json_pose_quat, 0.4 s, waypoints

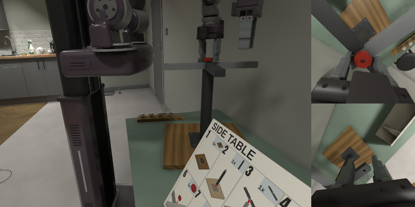R 444 -174 455, -1 0 -100, -50 -87 0, 43. L 381 42 399, 1 -1 -100, -65 76 -1, 56. Base. Camera 231 -772 478, -9 94 -32, 100 8 -4
{"right": {"position": [0.444, -0.174, 0.455], "rotation": [0.001, -0.967, 0.256, 0.005], "gripper": 0.043}, "left": {"position": [0.381, 0.042, 0.399], "rotation": [0.003, -0.349, 0.937, -0.004], "gripper": 0.056}, "base": [0.000, 0.000, 0.000]}

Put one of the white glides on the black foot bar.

{"right": {"position": [0.445, -0.174, 0.455]}, "left": {"position": [0.378, 0.045, 0.439], "rotation": [0.003, -0.376, 0.927, -0.004]}}
